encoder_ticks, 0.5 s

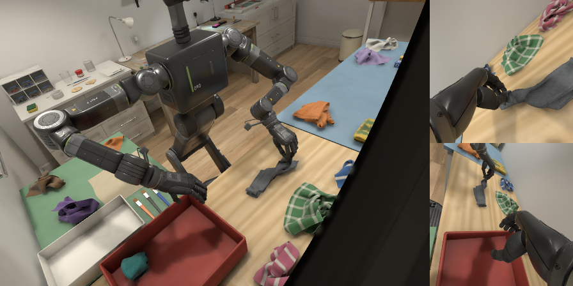R joints 34 93 -46 113 118 -48 -52, 354 -361 993, 3 4 -100, 53 85 5, 59, tips 15 10 124, 21 84 125, 4 84 125, -13 85 122, -27 87 110. L joints 38 35 -73 120 0 -79 72, 417 74 872, 21 -2 -98, -97 11 -21, 0, tips 15 -43 122, 21 -57 125, 4 -55 124, -13 -53 122, -27 -55 109. Torso joints 357. Base. Camera 843 -561 1619, -63 44 -64, 68 72 -17
2439,3106,1520,3330,3395,1503,1458,59,15,10,124,21,84,125,4,84,125,-13,85,122,-27,87,110,2482,2445,1221,3414,2047,1148,2863,0,15,-43,122,21,-57,125,4,-55,124,-13,-53,122,-27,-55,109,357,0,0,2048

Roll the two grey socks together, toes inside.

2439,3106,1521,3331,3395,1502,1459,59,15,10,124,21,84,125,4,84,125,-13,85,122,-27,87,110,2455,2319,1245,3315,1932,968,2974,0,16,-51,120,20,-49,122,4,-54,124,-13,-51,122,-27,-54,109,357,0,0,2048
